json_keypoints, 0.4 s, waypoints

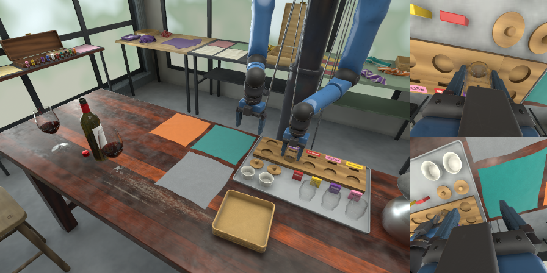R 459 -43 175, 0 0 -100, 0 -100 0, 94. L 376 136 47, 0 0 -100, 10 -99 0, 57. Base. Camera 1229 299 724, -65 -49 -59, -60 80 -1
{"right": {"points": [458.9, -42.7, 295.0, 458.9, 14.2, 175.0, 458.9, -99.8, 175.1]}, "left": {"points": [375.8, 136.2, 167.0, 380.2, 97.4, 47.2, 372.2, 173.9, 46.8]}, "base": [0.0, 0.0, 0.000]}

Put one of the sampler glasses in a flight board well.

{"left": {"points": [375.8, 136.3, 166.8, 380.5, 92.0, 47.0, 371.4, 179.5, 46.6]}}
